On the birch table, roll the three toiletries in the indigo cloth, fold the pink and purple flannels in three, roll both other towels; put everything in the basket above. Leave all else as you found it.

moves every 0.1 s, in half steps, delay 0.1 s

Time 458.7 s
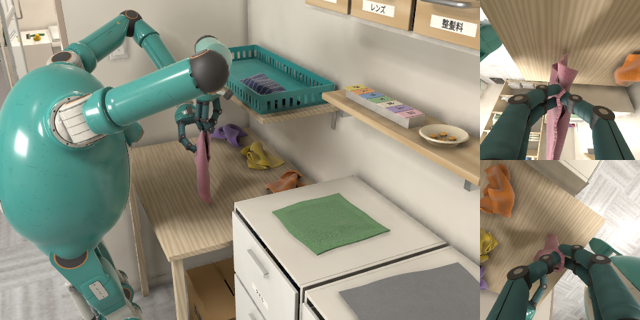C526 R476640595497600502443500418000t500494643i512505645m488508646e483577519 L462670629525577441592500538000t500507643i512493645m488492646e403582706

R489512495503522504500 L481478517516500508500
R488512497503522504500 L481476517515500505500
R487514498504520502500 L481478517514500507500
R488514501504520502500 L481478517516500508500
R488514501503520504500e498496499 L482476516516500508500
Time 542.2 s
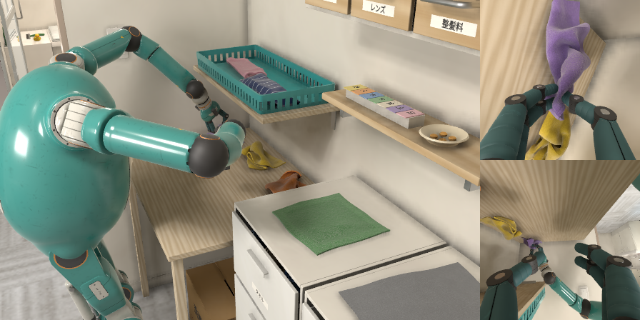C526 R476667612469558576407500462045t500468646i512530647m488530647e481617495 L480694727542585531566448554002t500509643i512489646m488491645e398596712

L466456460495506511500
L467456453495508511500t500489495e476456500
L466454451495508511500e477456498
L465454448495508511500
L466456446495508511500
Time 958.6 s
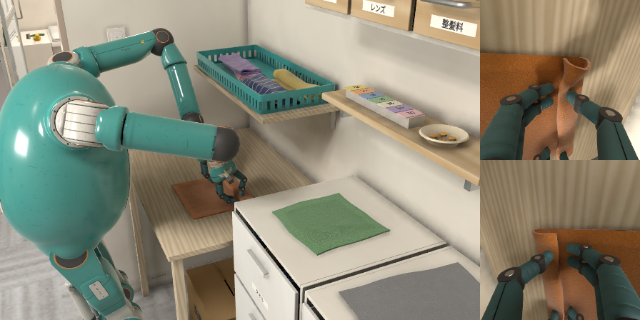C526 R493710616532593518414536465021t500480646i512519647m488518647e487628537 L480710651535593510586464536020t500519645i512482647m488482646e433596680

R495500497497500507500 L491500496e495504511
R493502497497500505500t500497500i500503500m500503500 L490502498498500504500t500502500i500498500m500499500e495508511
R495500497498500504500 L490500498i500499500m500499500
R495500497498500504500t500497500i500503500m500503500 L491500496499500502500i500499500m500498500
R495502497497500505500 L493502497498500504500i500499500m500499500
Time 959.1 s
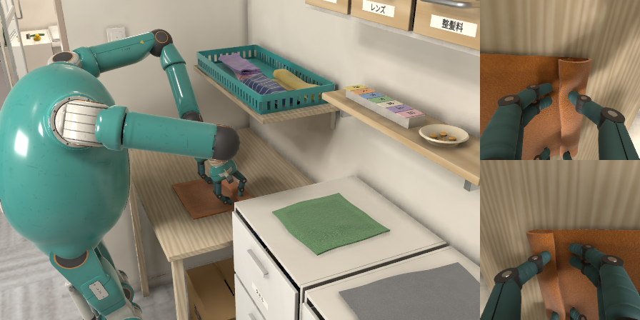C526 R492710615527595515412531464028t500477646i512522647m488522647e488628537 L477710650531594509587467536024t500521645i512480647m488480646e432597682

L495500497m500499500
R500500500499500502500
hold
hold
hold
R498500499503500493500t500498500i500501500m500502500 L500502500505500494500t500503500i500497500m500497500
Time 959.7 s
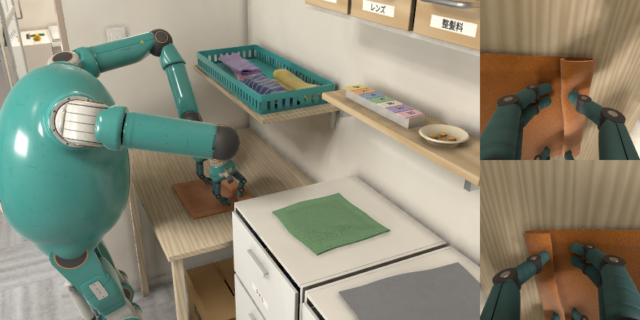C526 R491710615525596514411529463031t500475646i512524647m488524647e488628537 L476710649530595509588469536025t500521645i512479647m488479647e432596682

R498502499508500484500t500497500i500503500m500503500 L498502499510500485500t500505500i500496500m500496500
R496504498508500479500 L496504498510498478500t500505500i500495500m500495500
R496502498508500479500 L498502499510498478500
R492500498 L495502497
R487502494t500499500i500502500m500502500 L491502496t500501500i500497500m500498500
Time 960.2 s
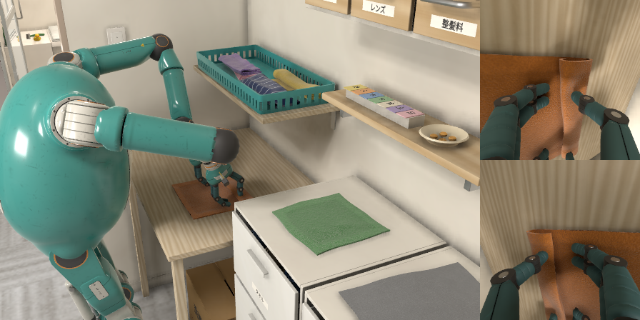C526 R491710615538590520416543466036t500473646i512526647m488526647e487630536 L476710649543589516582454534033t500526645i512476646m488476646e431601684

R480502491 L483502494m500497500
R474502490i500503500m500502499 L476500491499500502500i500496500e501498498
R470500488m500503499 L474500490i500496501m500497501e504498497
R470500488499500502500i500504501 L474502490t500501500i500495501m500496501e501502498
R472502489m500503500 L474502490499500502500
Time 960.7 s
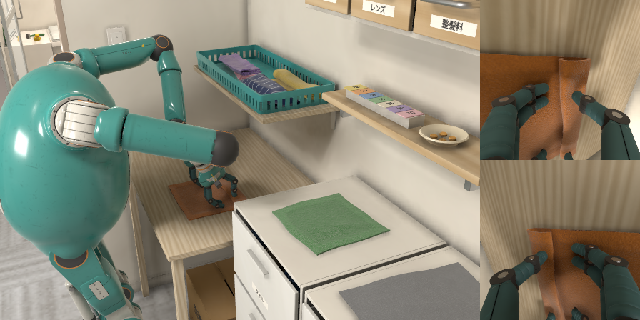C526 R484710612539590520417544466037t500472646i512526646m488527646e487631535 L471710647544589516582454534035t500527645i512475646m488475646e431602684

R474500490t500499500i500505501m500503501 L475500488i500495501m500496501
R472502489499500502500m500501501 L474502490499500502500i500495501
R472500489 L476502491t500501500m500496501
R477502492 L481502493499500502500i500494501
R486502496499500502500i500504501m500501501 L487502494t500501500i500494501m500495501
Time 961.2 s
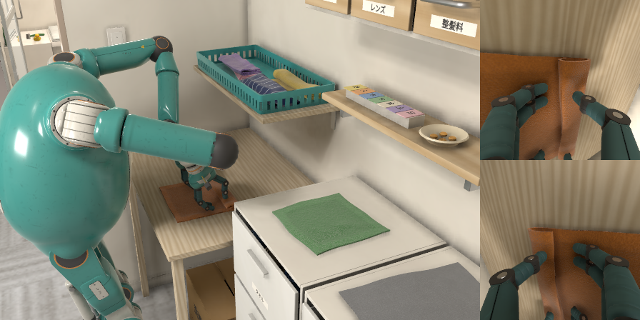C526 R478710610538590520416543466039t500471646i512528647m488528646e486632534 L464710644543589515582455534037t500528645i512474646m488474646e431603685

R498500499 L495500497498500504500
R505498503499500502500i500505501m500502501 L500498500497500505500t500501500i500493501m500494500
R509496504498500504500 L505496503497500505500
R512496503i500504500m500502500 L506496501499500506500
L504496500
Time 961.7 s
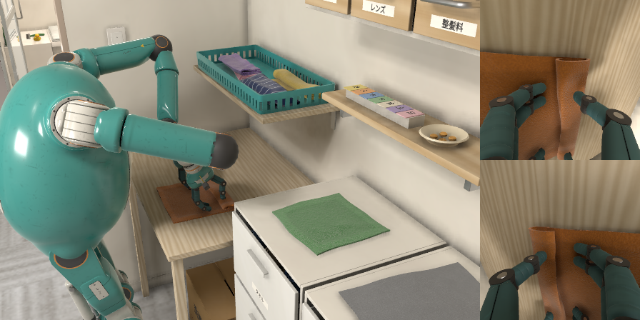C526 R477710609536592519415540465042t500471646i512531647m488529647e487631534 L463710644539591514584459535043t500529645i512469647m488469647e431601685

Ri500501500m500500499 L502498501499500502500m500501500e502492496
Ri500499500 Li500499500m500503500e502494496
Rm500499500 Li500501500
Ri500498500 Li500504500m500503500
R502500501t500498500i500500499m500501500 Lt500502500i500502500m500499500
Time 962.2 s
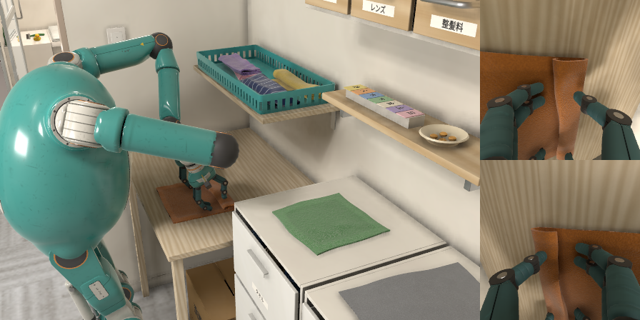C526 R477709609536592519415540465042t500471646i512531647m488529647e487631534 L463709644537592513585460535044t500529645i512467647m488470647e431600684

R509498504 L505500503m500499500
R516498508501500498500t500497500i500501500m500503500 L511500505499500497500t500503500i500499499m500497500
R522498510502500496500 L516498508
R524500509t500498500i500501501 L518498509499502497500t500502500i500498500m500498500
R523500508i500501500 L519498507
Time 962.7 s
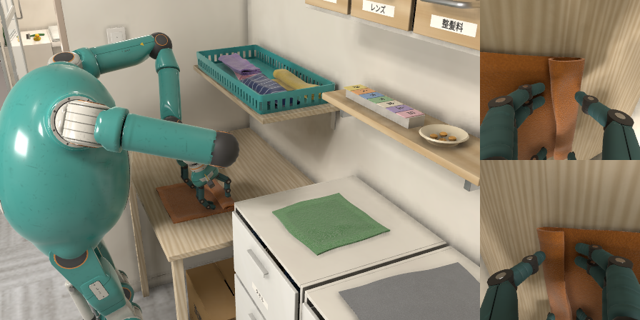C526 R481709611537591519416542465046t500468646i512532647m488531647e487630535 L466709645539591513584459535047t500532645i512469646m488468647e430599685

R519500507t500498500i500501500m500502500 L517500506t500502500m500499500
R514498507 L519500507499500502500i500499500
R513500506501500503500t500498500i500501500 L518500509m500499500e503492495
R511500505 L516500508m500499500e503492495
R510500502499500502500i500501500m500501500 L514500504499500502500t500501500i500499500e502496496
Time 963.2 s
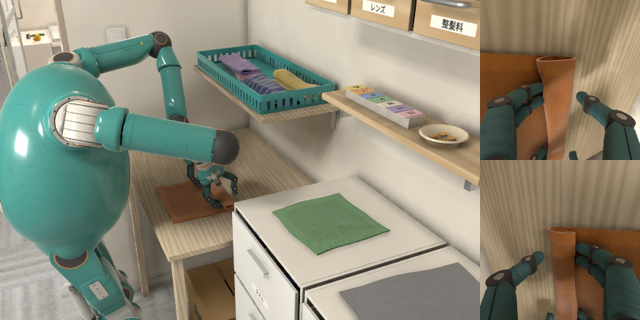C526 R486709613536591519416541466049t500466646i512533647m488533647e487630535 L471709647538591512585460535050t500534645i512467647m488467647e431598685

R507500503i500501500 L510500502m500499500e501498498
R505500503499500502500 L507500503e501498498
hold
hold
hold
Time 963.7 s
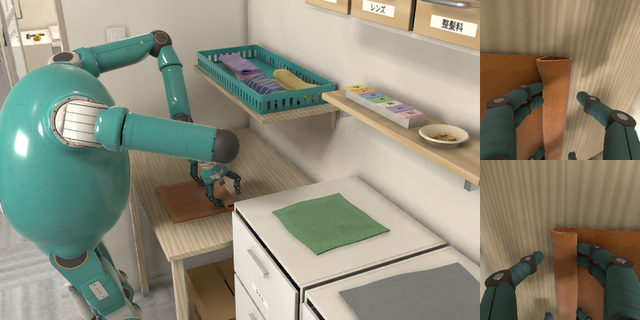C526 R487709614535592519415540465051t500466646i512533647m488533647e487629535 L473709648538592512585461535051t500535645i512466647m488467647e431598684

R500498500496500509500t500499500i500501500m500501500 L500498500495500511500t500501500i500499500m500499500
R500494500491500520500t500498500i500502500 L500494500492500521500m500498500e500480496
R502490501491500524500 L502490501492500523500
R500490500492500523500t500502500i500499500m500499500 L502490501490500522500t500499500i500501500m500501500
R504490502492502521500t500502500 L505490503490500522500t500495500i500504500m500504500
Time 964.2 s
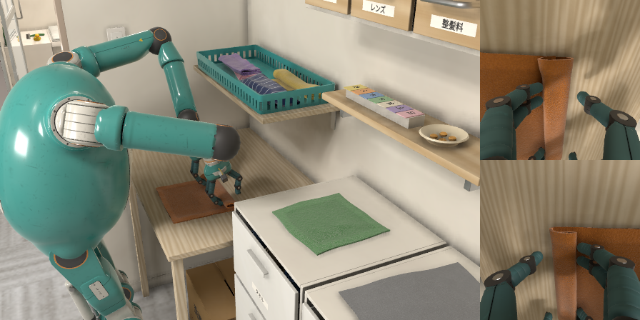C526 R487707614522597513411525463053t500464646i512535647m488534647e488626536 L473707648525597507590475537053t500535645i512466647m488465647e431593683

R508492502491500520500t500504500i500496500m500497500 L507492503492500521500t500497500i500503500m500503500
R513494506491500520500t500504499m500496499 L512496503492500521500t500497500i500503500m500503500
R516496508492500521500t500504500i500497500m500497500 L515498505491500520500t500492499i500507499m500507499
R516504508492500521500t500505500i500495500m500495500 L516504508491500520500t500495500i500505500m500505500
R516512508492500521500t500505500i500495500 L516512508492500521500t500495500i500505500m500505500
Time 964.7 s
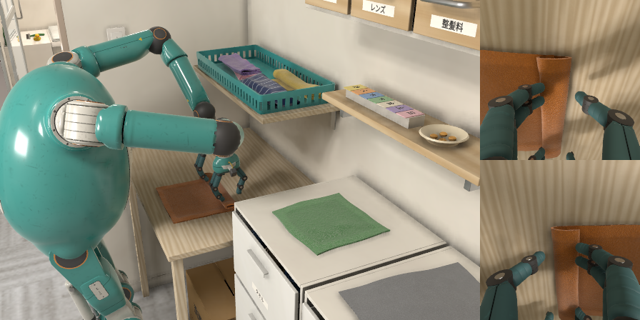C526 R490706615503600505407504462044t500469645i512531647m488530646e488625540 L476706649506600498592495538041t500529645i512471646m488471646e431597684

R509518504494500517500t500505500i500495500m500495500 L509518504494500517500t500497500i500504500m500504500
R506516501495500511500t500504500i500495500m500495500 L504518500494500513500t500497500m500502500
R502516501496500509500t500504499i500497499m500497499 L502516501495500511500t500498500m500503500
R500516500496500509500t500502500i500497500m500497500 L500516500496500509500t500496499i500503499m500503499
R500514500498500510500t500503499i500498499 L500514500496500509500t500500501i500501500m500502500
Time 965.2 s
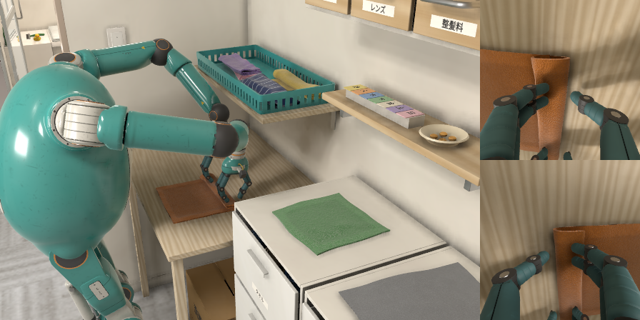C526 R491710615489599500408490462031t500476645i512524646m488524646e486630545 L477710650491599493592511538032t500524645i512476646m488476646e432607684

R502510501498500510500t500507498i500495499m500495499 L500510500496500509500t500496499i500503499m500503499
R500506500497500507500t500501500i500499500m500499500 L500506500497500507500t500499501i500502501m500502501
R500502500497500505500t500504499i500496499m500496499 L500504500497500505500t500497499i500502500m500502500
R498502499498500504500t500499502i500499501m500499501 L498502499498500504500t500493498i500506499m500505499
R496502498498500504500t500501500m500499500 L496502498498500504500t500497500i500504500m500504500
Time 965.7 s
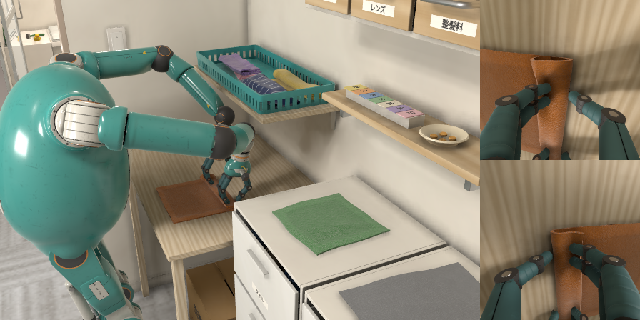C526 R491712615481598497409482463024t500480644i512522646m488521646e485632548 L477712649484598489591519538026t500521645i512479646m488478646e432611683

R496500498497500505500t500505498i500496499m500496499 L496500498498500504500t500496499i500503499m500503499
R496500498497500505500t500503501i500496501m500496501 L496500498498500504500t500492497i500507498m500508498
R496502498498500504500t500502501m500497501 L496502498498500504500t500486495i500511497m500511497
R496500498499500502500t500501502i500497501m500497501 L496502498498500504500i500510497m500510497
R496500498499500502500t500501500i500499500m500499500 L496500500498500504500i500508498m500508498
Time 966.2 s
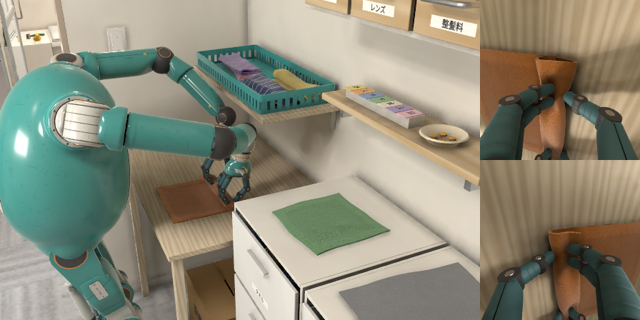C526 R490712615477597495410477463018t500483645i512518646m488518646e485632549 L476712649481597488590522537009t500512642i512485645m488485645e432612683

R496500498498500504500t500507497i500495498m500495498 L496500500t500494498i500507498m500507498
R496502498498500504500t500513495i500490497m500490497 L498500499500500504500
Rt500516493i500488496m500488496 L498500499i500507498
R498500499499500502500t500512495 Lt500493498m500507498
Ri500492497m500492497
